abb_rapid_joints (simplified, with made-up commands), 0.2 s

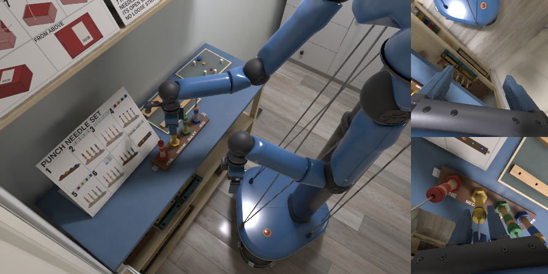R joints -16 27 66 0 -94 -168, 579 -74 135, 0 0 -100, 7 -100 0, 30. L joints -11 -10 123 0 -113 11, 353 161 183, 0 0 -100, 0 100 0, 94. Torso joints 837. Base. Camera 472 628 1143, -2 -55 -84, -100 -1 3
T_ROB_R: MoveAbsJ [-15.9,27.4,66.1,0.0,-93.6,-168.1], v10, fine, tool0;
T_ROB_R: g_MoveTo 30.3;
T_ROB_L: MoveAbsJ [-11.2,-10.3,123.1,0.0,-112.8,11.2], v10, fine, tool0;
T_ROB_L: g_MoveTo 94.0;
Set_torso [836.7];
Set_base [0.0,0.0,0.0];

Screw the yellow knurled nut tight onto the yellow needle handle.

T_ROB_R: MoveAbsJ [-15.9,27.4,66.1,0.0,-93.6,-168.0], v10, fine, tool0;
T_ROB_R: g_MoveTo 12.3;
Set_base [-0.1,-0.1,0.0];
